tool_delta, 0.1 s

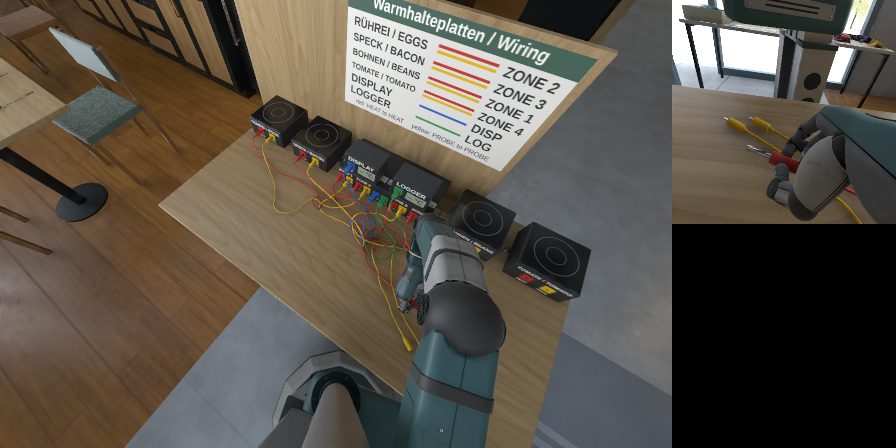R 224 751 134, 32 85 -43, -80 0 -60, 1, tips 18 36 106, 19 59 108, 6 45 62. Base. Head 108 62. Camera 1579, 0 88 47, 100 0 0

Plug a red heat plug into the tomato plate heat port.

R506499492502505512499t501507497i501492496m500500500 B500500500
